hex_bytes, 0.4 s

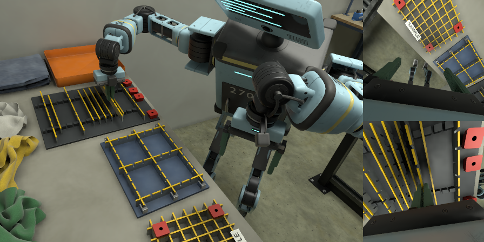R -226 660 977, -1 100 0, 87 1 50, 3. L 207 472 484, 0 100 0, -91 0 42, 110. Base. Camera 730, 6 61 79, 99 -10 0

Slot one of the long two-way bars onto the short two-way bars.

3817E4773800800800FF1800800800800800800000800800800
